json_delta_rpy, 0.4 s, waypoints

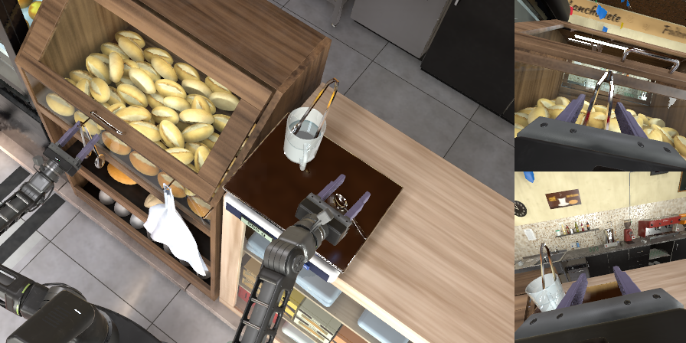R 634 -248 669, 97 -7 -24, -6 -100 7, 58. L 536 596 171, 98 0 17, 0 -100 0, 66. Camera -39 -377 1924, 41 23 -88, 60 -80 7

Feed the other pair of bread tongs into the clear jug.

{"right": {"position": {"x": 0.2, "y": 0.2, "z": -0.1}, "rotation": {"roll": -0.1, "pitch": -0.1, "yaw": 0.0}}, "left": {"position": {"x": 0.6, "y": -0.5, "z": 0.6}, "rotation": {"roll": 0.3, "pitch": -0.2, "yaw": 0.0}, "grip": 0.54}}
